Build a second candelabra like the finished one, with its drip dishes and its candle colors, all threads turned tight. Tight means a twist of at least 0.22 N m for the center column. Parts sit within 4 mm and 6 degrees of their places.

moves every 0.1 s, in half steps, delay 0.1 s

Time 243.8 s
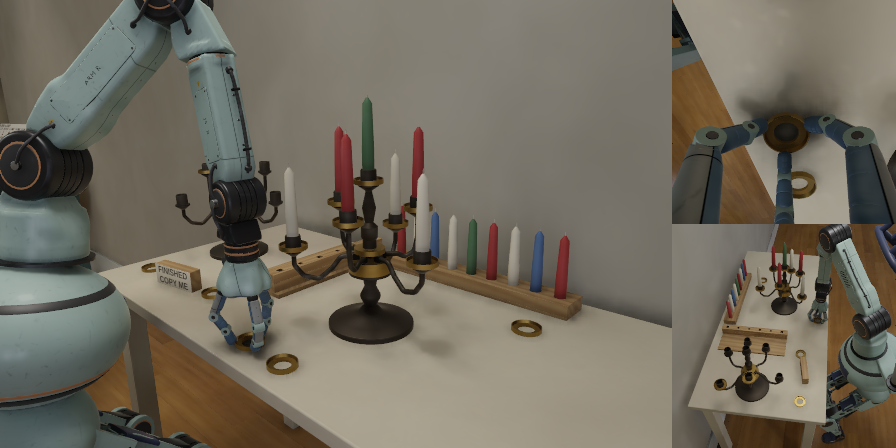C516 R460608459500600499600500499047t500471646i529518646m474516646e435464477

R500476500
R500488500
hold
hold
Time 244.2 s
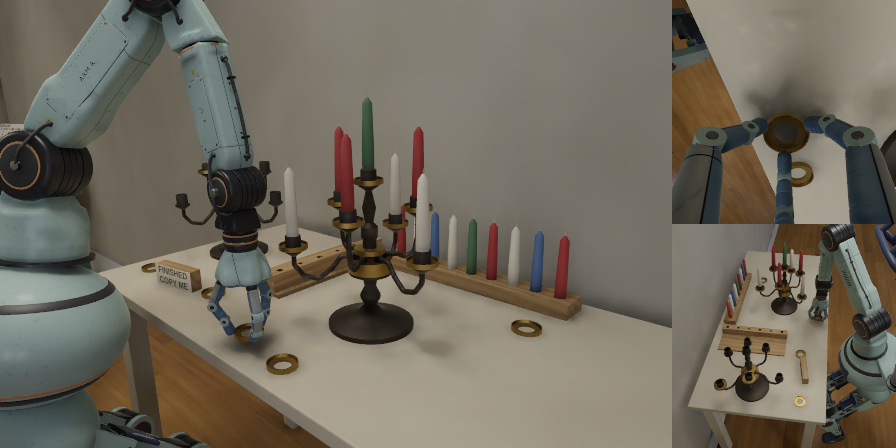C516 R459605459500600499600500499047t500471646i529518646m474516646e433462478

R500492500
R500484503
R499470508
R499456518
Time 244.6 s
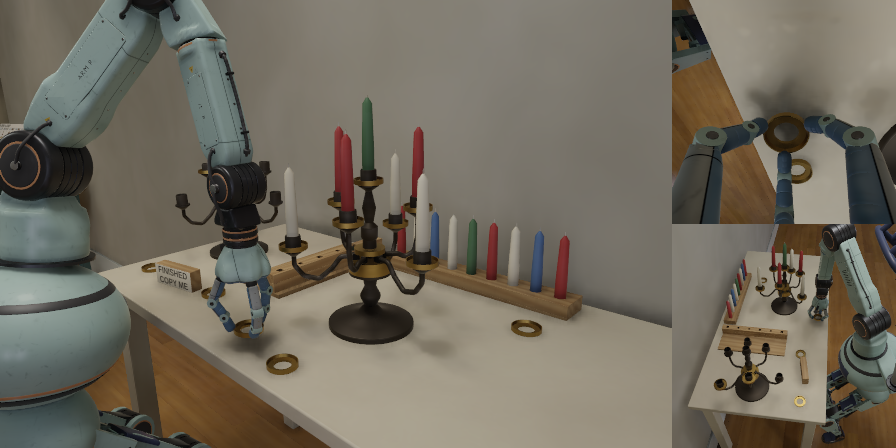C516 R459601459500600499600500499047t500471646i529518646m474516646e430459479

R498442532
R495432542
R496424549
R497418557501502502500m516491494
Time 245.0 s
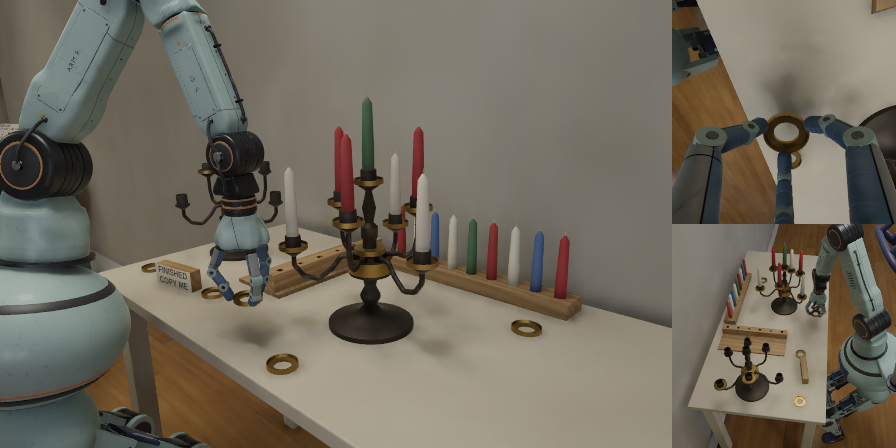C516 R459586468500600499600500499035t500475645i524515645m480512644e416450485

R496418559t500510497i489493496m511493496
R497420561t500506499i495496499m506497499
R498422558t500496504i505503505m494503506
R499452537t500496504i505503505m494503506
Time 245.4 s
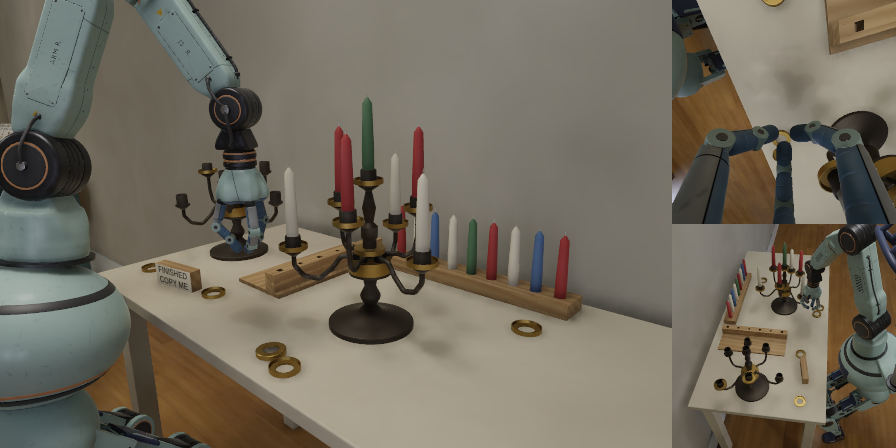C516 R458569481499600499600501498013t500484643i514508642m490506642e398444490

R500484513t500498504i503502505m496502505
Rt500502502i499499502m501499502
R500500500500500500500t500504500i497498500m504498500
Rt500506500i495497500m505497500
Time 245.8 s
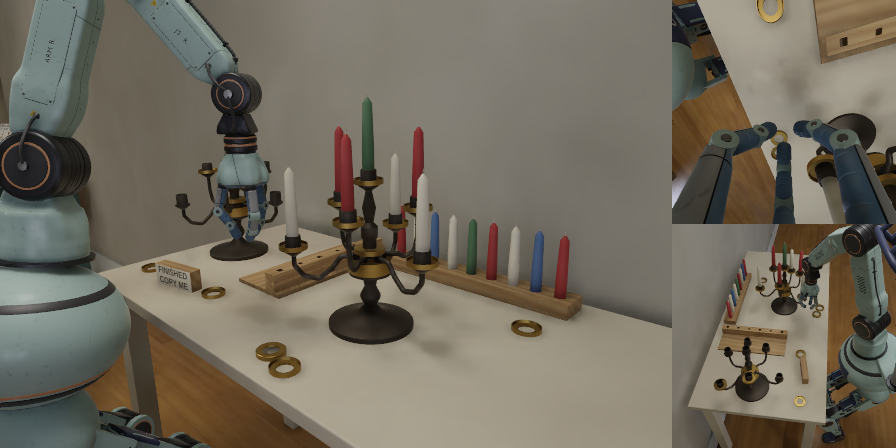C516 R458567483499600499600501498019t500483647i517510647m487508647e397443490

R500500500t500506500m505497500
Rt500505500i496498500m504497500
Rt500506500i495497500m505497500
Rt500506500i495497500m505497500
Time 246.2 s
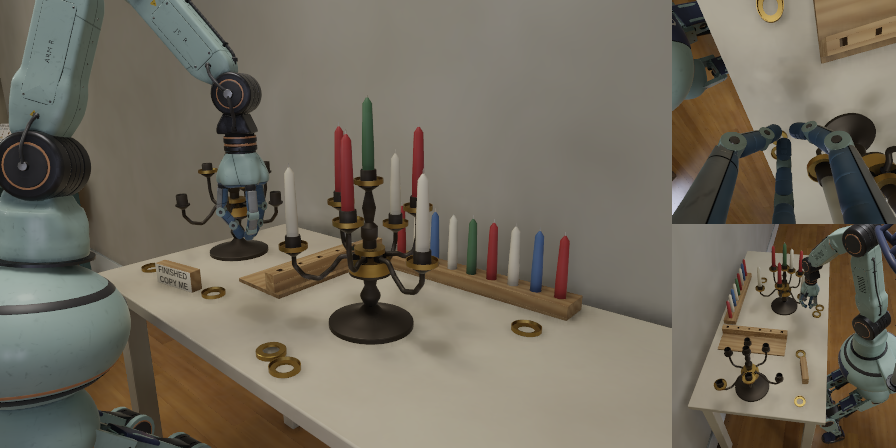C516 R458567483499600499600501498007t500490647i513507647m492504647e397443490

Rt500505500i495497500m505498500
R500498500t500489499i506504499m490506499
R500490500t500476500i518510500m479512499
R498484494t500472500i526515500m471516499
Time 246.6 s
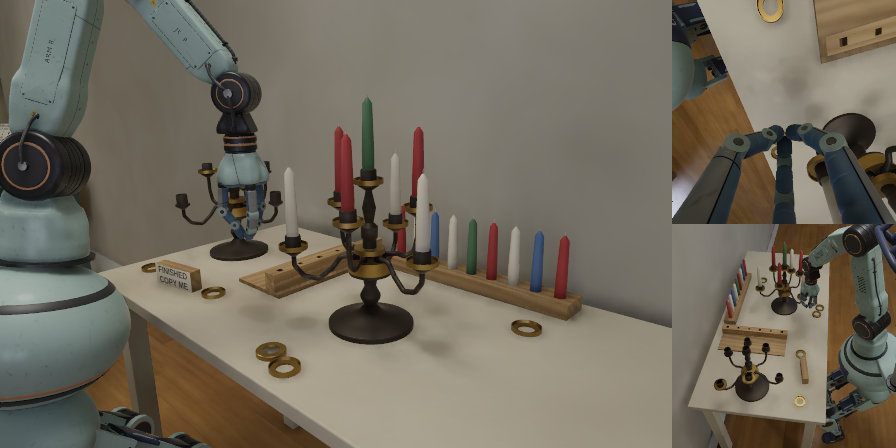C516 R458566483499600499600501498017t500482647i515509646m487508647e396443490

R498484481t500476500
R497490464
R494502441500502500500
R495518420
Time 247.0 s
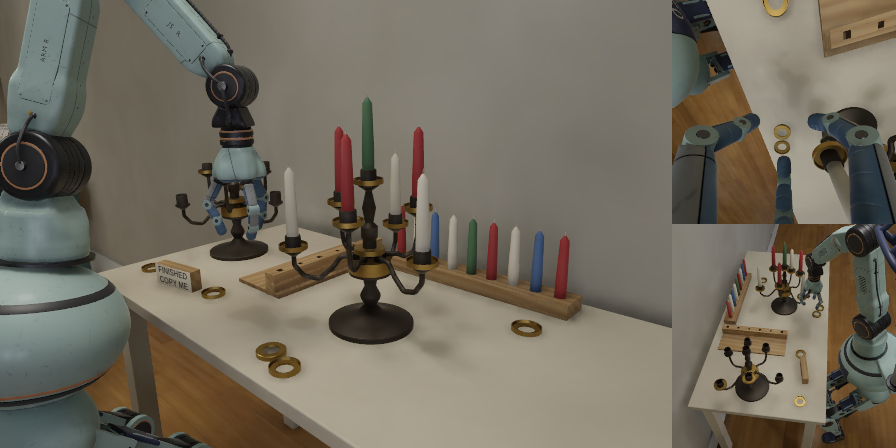C516 R457564475500600500600500498065t500459647i535520647m465520647e395442489

R501536405500502500500
R513550400
R529562408498502501500
R544570421497504500500
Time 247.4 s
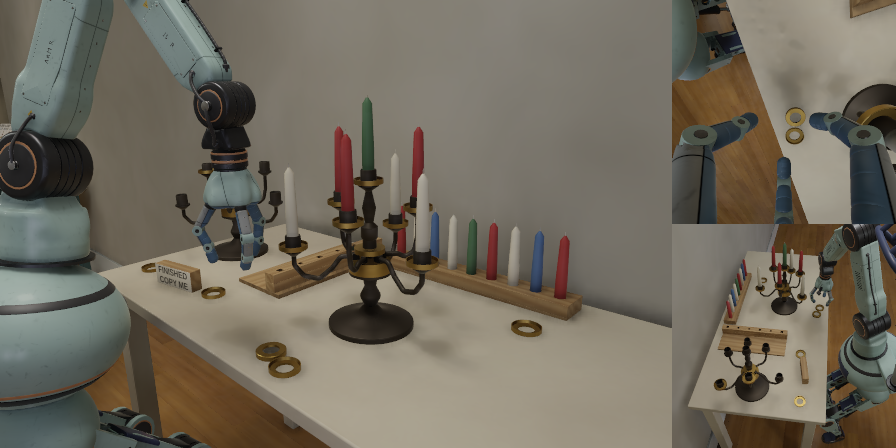C516 R459574454499600501600501496067t500459647i536520647m464521647e409446481

R560578431
R563584442499502498500
R558588454499502498500
R547582465
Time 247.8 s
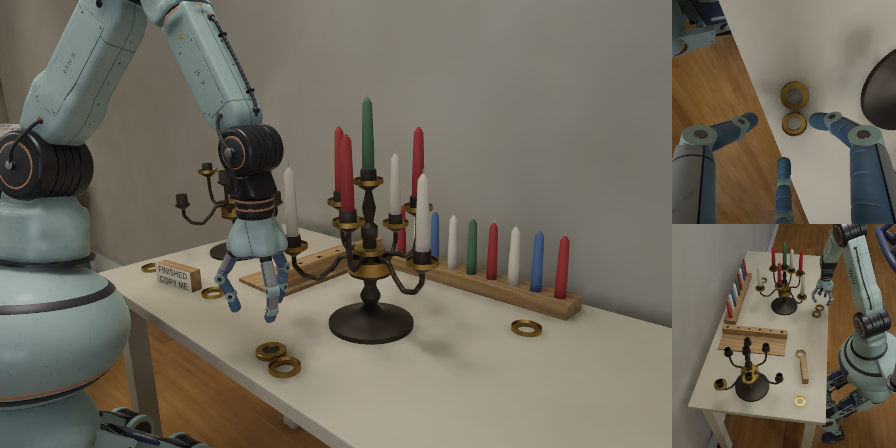C516 R470589442499600501600501494067t500459647i536520647m464521647e425455472

R531566478
R518550488
R507534497
R503520500
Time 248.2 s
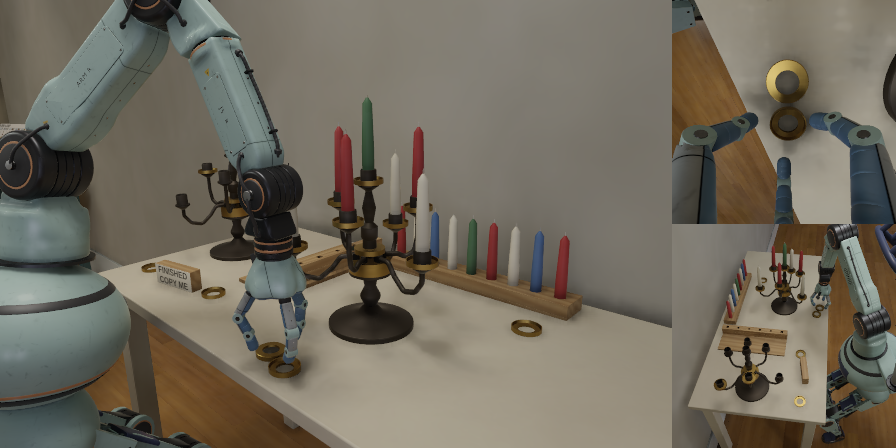C516 R476603438499600500600501494067t500459647i536520647m464521647e438467465

hold
hold
hold
R502502499
R503506500
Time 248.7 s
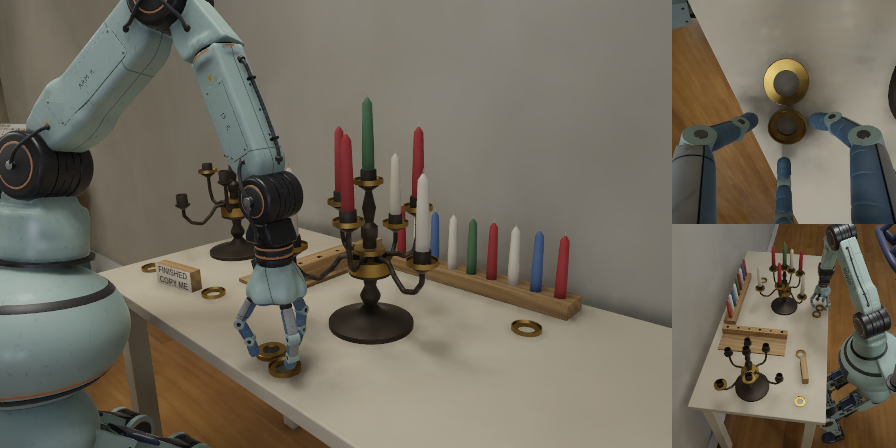C516 R476604438500600500600500494067t500459647i536520647m464521647e439468465

R506508501500502500500
R506510501
R506510501
R503510500
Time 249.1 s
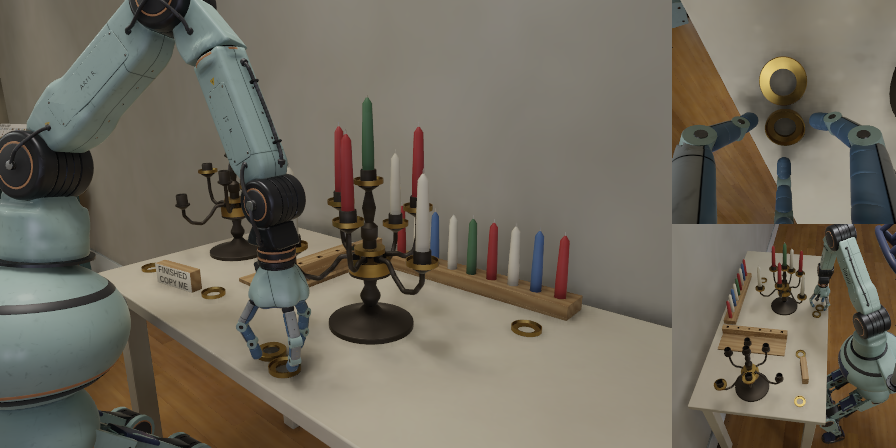C516 R477606438500600500600500493067t500459647i536520647m464521647e440470465

R502508499
R500508500
R500506500
R500508500
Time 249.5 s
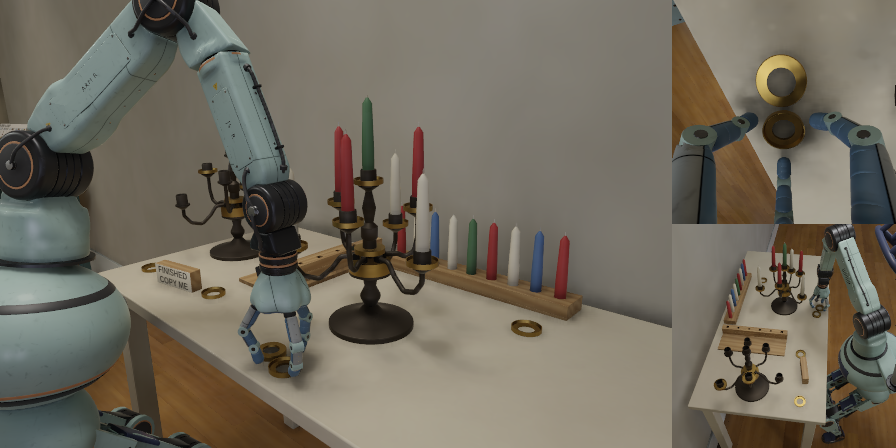C516 R478608438500600500600500493067t500459647i536520647m464521647e441471464

R500508500
R500508500
R500508500
R500508500
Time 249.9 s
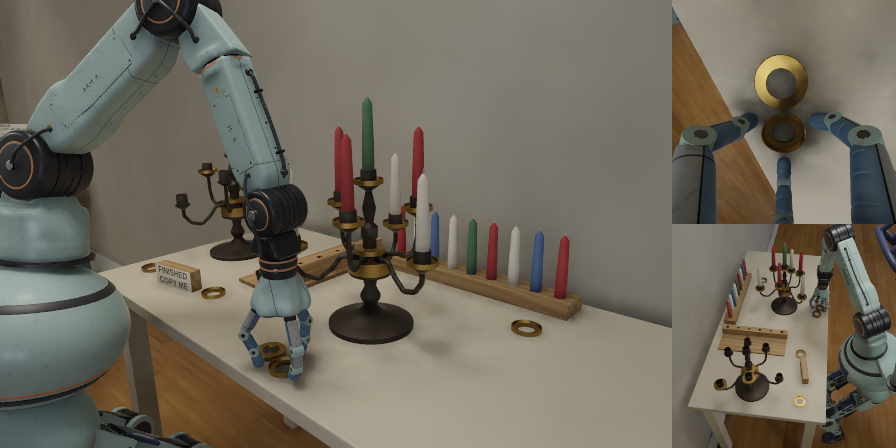C516 R478609438500600500600500493067t500459647i536520647m464521647e442472464

R500506500
R500500500
hold
Ri501501500
